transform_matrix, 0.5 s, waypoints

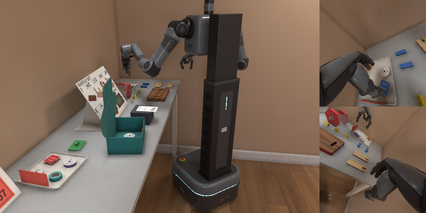R 390 -77 152, 0 1 -100, 77 64 0, 50, tips 17 14 124, 27 80 125, 6 80 124, -13 40 67. L 535 376 141, -2 -1 -100, -96 30 1, 73, tips 17 -2 124, 28 -92 125, 6 -91 125, -13 -40 66. Base. Camera -1315 1121 622, 82 -45 -36, -49 -87 -2
right matrix: -0.644 0.765 -0.001 0.390 0.765 0.644 0.006 -0.077 0.005 0.003 -1.000 0.152; gripper: 0.050; thumb: 0.017 0.014 0.124; index: 0.027 0.080 0.125; middle: 0.006 0.080 0.124; ring: -0.013 0.040 0.067
left matrix: -0.295 -0.955 -0.018 0.535 -0.955 0.296 -0.010 0.376 0.015 0.014 -1.000 0.141; gripper: 0.073; thumb: 0.017 -0.002 0.124; index: 0.028 -0.092 0.125; middle: 0.006 -0.091 0.125; ring: -0.013 -0.040 0.066
base: 0.000 0.000 0.000

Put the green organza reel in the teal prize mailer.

right matrix: -0.642 0.767 -0.004 0.389 0.767 0.642 0.008 -0.077 0.009 0.002 -1.000 0.151; thumb: 0.017 0.013 0.123; middle: 0.006 0.080 0.125
left matrix: -0.290 -0.957 -0.007 0.583 -0.957 0.290 -0.009 0.340 0.010 0.004 -1.000 0.109; gripper: 0.074; thumb: 0.017 -0.001 0.124; index: 0.027 -0.093 0.124; middle: 0.006 -0.092 0.125
